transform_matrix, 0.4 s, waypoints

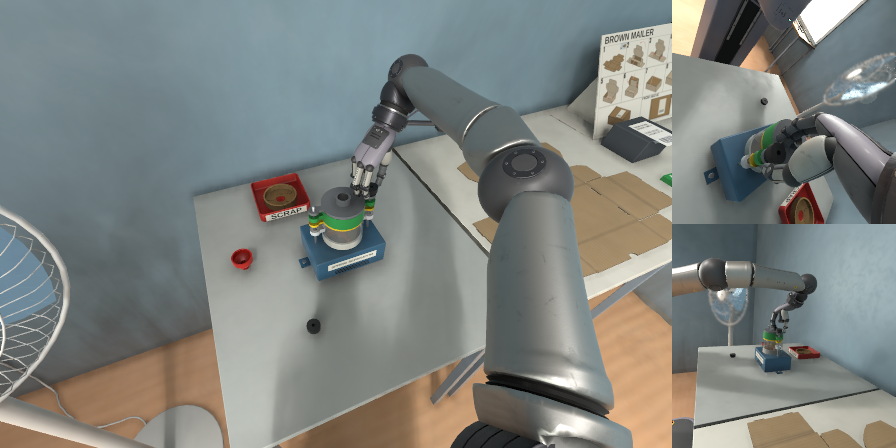R 529 -272 174, 0 0 -100, -44 90 0, 33, tips 13 16 105, 19 61 105, 6 62 105, -8 34 55. Base. Head -22 48. Camera 124 -32 580, 62 -26 -74, -38 -92 0
matrix: -0.900 -0.436 0.000 0.529 -0.436 0.900 0.001 -0.272 0.000 0.001 -1.000 0.174; gripper: 0.033; thumb: 0.013 0.016 0.105; index: 0.019 0.061 0.105; middle: 0.006 0.062 0.105; ring: -0.008 0.034 0.055
base: 0.000 0.000 0.000
head: -0.390 0.832

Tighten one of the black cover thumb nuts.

matrix: -0.903 -0.430 0.004 0.529 -0.430 0.903 -0.001 -0.272 -0.003 -0.002 -1.000 0.174; gripper: 0.021; thumb: 0.012 0.023 0.105; index: 0.020 0.056 0.105; middle: 0.006 0.055 0.105; ring: -0.008 0.034 0.054
head: -0.388 0.832
